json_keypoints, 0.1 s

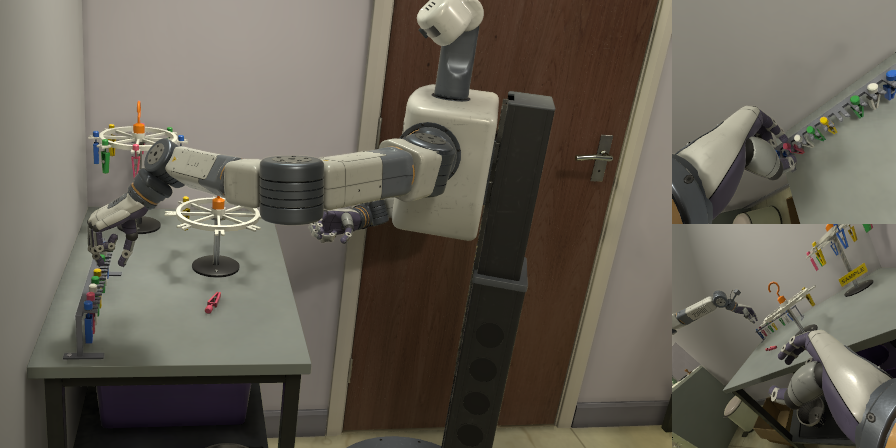R 292 -115 74, -15 97 -20, 97 19 18, 44, tips 15 17 124, 24 76 125, 7 76 126, -10 40 66, -21 39 60. L 608 389 157, -1 4 -100, -92 -38 -1, 12, tips 15 -28 124, 15 -66 125, 6 -44 74, -10 -40 66, -22 -39 60. Base. Camera -23 1523 748, 17 -92 -36, -97 -22 10
{"right": {"points": [309.8, -230.9, 97.8, 261.3, -120.6, 68.2, 322.7, -108.8, 79.8], "thumb": [15.2, 17.4, 124.2], "index": [23.9, 76.2, 125.2], "middle": [6.8, 75.9, 125.5], "ring": [-9.7, 39.8, 65.8], "little": [-21.4, 38.8, 59.7]}, "left": {"points": [609.3, 384.0, 277.1, 593.4, 383.2, 157.1, 622.7, 395.3, 157.3], "thumb": [15.5, -28.2, 124.2], "index": [15.2, -66.3, 125.4], "middle": [5.9, -43.7, 74.2], "ring": [-10.2, -40.3, 65.5], "little": [-21.7, -39.2, 59.7]}, "base": [0.0, 0.0, 0.000]}

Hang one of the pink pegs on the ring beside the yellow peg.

{"right": {"points": [309.8, -230.8, 97.5, 261.2, -120.5, 68.0, 322.3, -108.7, 79.5], "thumb": [15.3, 17.1, 124.2], "index": [23.2, 75.9, 125.2], "middle": [6.8, 76.6, 125.5], "ring": [-9.8, 40.3, 65.9], "little": [-21.2, 38.8, 59.8]}, "left": {"points": [624.1, 423.5, 253.9, 609.1, 417.8, 133.9, 638.3, 430.1, 133.9], "thumb": [15.5, -27.6, 124.0], "index": [14.6, -65.7, 125.4], "middle": [6.2, -43.4, 74.0], "ring": [-10.3, -40.5, 65.2], "little": [-21.2, -39.4, 59.2]}, "base": [0.1, 0.0, 0.000]}
